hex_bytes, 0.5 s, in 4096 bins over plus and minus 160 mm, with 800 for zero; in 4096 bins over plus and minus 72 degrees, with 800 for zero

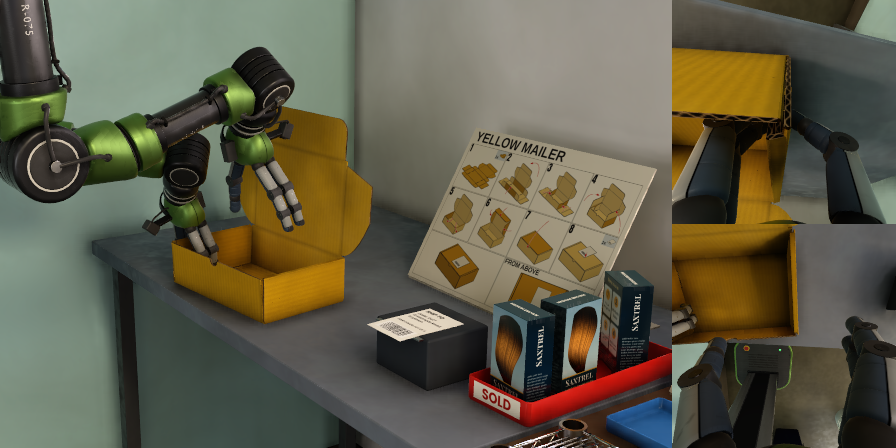R -116 418 1593, 18 97 13, 67 -2 -74, 126, tips 0 -75 145, 12 74 147, -12 73 147. L -246 573 1798, 21 96 17, -63 0 78, 4, tips 0 8 143, 12 -13 145, -12 -12 145. Base. Camera 1398, 0 27 96, 100 0 0

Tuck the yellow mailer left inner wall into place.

800800800800800800000800800800800800800800800800800800800800800800E708008F385B80073783A8006EA862800800800
